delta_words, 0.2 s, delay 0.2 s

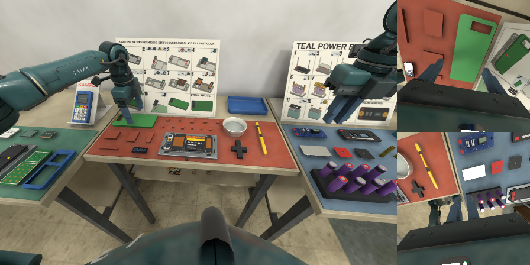R 339 226 296, 0 100 -1, 100 0 -8, 15. L -247 336 475, 1 100 0, 8 0 100, 91. Base. Camera 388, 0 68 73, 100 0 0

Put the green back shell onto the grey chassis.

R right 0 L left 16 down 13 away 11 tipaway 0 B500500500
